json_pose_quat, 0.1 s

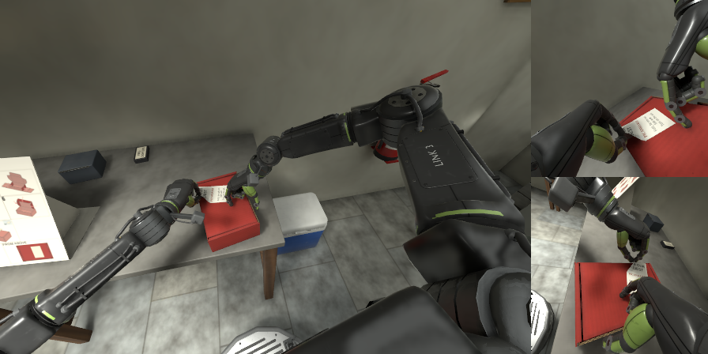R 484 -112 92, -22 0 -98, 61 78 -13, 50, tips 15 2 124, 16 91 125, 6 43 75, -10 40 66, -21 39 59. L 570 17 99, 40 -31 -86, -83 29 -48, 0, tips 15 -40 122, 17 -52 122, 7 -44 71, -10 -40 63, -21 -39 57. Base. Camera 94 -32 623, 65 -26 -72, -38 -93 0
{"right": {"position": [0.484, -0.112, 0.092], "rotation": [0.104, -0.330, -0.938, 0.035], "gripper": 0.050, "thumb": [0.015, 0.002, 0.124], "index": [0.016, 0.091, 0.125], "middle": [0.006, 0.043, 0.075], "ring": [-0.010, 0.040, 0.066], "little": [-0.021, 0.039, 0.059]}, "left": {"position": [0.570, 0.017, 0.099], "rotation": [0.081, -0.543, 0.798, -0.249], "gripper": 0.000, "thumb": [0.015, -0.040, 0.122], "index": [0.017, -0.052, 0.122], "middle": [0.007, -0.044, 0.071], "ring": [-0.010, -0.040, 0.063], "little": [-0.021, -0.039, 0.057]}, "base": [0.000, 0.000, 0.000]}

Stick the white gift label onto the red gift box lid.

{"right": {"position": [0.482, -0.113, 0.081], "rotation": [0.111, -0.331, -0.936, 0.051], "gripper": 0.058, "index": [0.015, 0.109, 0.121]}, "left": {"position": [0.571, 0.020, 0.099], "rotation": [0.063, -0.560, 0.788, -0.249], "thumb": [0.018, -0.054, 0.116], "index": [0.019, -0.040, 0.117], "middle": [0.007, -0.044, 0.069], "ring": [-0.010, -0.040, 0.061], "little": [-0.021, -0.040, 0.055]}}
